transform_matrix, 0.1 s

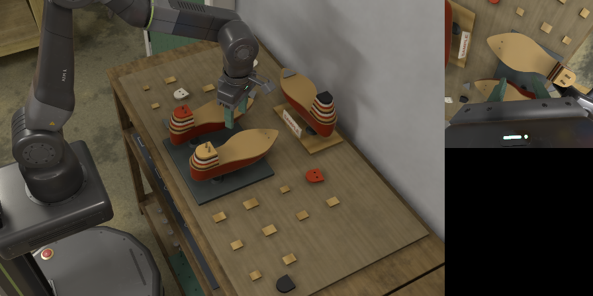R 526 -144 1039, 0 0 -100, -85 -52 0, 54. Base. Camera 106 -909 1919, 29 59 -76, 90 -44 0
matrix: 0.524 -0.852 -0.002 0.526 -0.852 -0.524 0.001 -0.144 -0.001 0.001 -1.000 1.039; gripper: 0.054
base: 0.000 0.000 0.000

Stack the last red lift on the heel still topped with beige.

matrix: 0.644 -0.765 -0.003 0.556 -0.765 -0.644 0.001 -0.171 -0.002 0.002 -1.000 1.030
